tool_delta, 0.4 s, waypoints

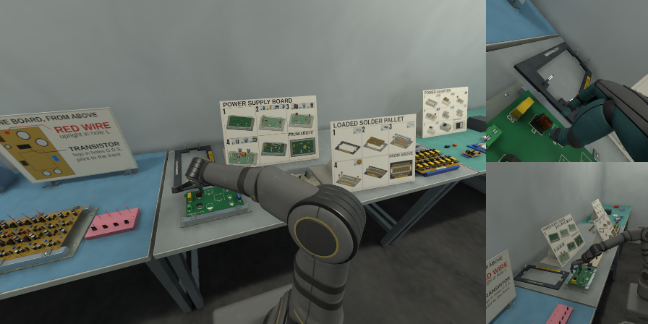R -160 460 456, -3 100 9, -29 -9 95, 13, tips 12 22 105, 13 58 105, 5 36 61. Base. Camera 528, 0 60 80, 100 0 0

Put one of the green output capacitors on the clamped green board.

R338511487482496452499t500500499i500499500m500500501 B500500500
